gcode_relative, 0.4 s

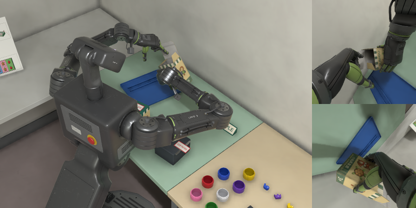R 533 11 169, 94 6 -35, -27 77 -58, 96, tips 16 -11 123, 21 105 124, 4 101 126, -12 100 122, -28 105 102. L 507 96 268, 31 -6 -95, -68 68 -26, 67, tips 15 10 123, 16 -100 125, 6 -43 74, -10 -40 66, -21 -39 59. Base. Camera -682 -845 1396, 57 45 -69, 61 -79 -2

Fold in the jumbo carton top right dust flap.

T1 G91 G1 X0.3 Y-1.2 Z-0.2 A0.0 B0.0 C0.0 S84.4
T2 G91 G1 X3.5 Y-37.9 Z-4.5 A0.0 B0.0 C0.0 S67.0
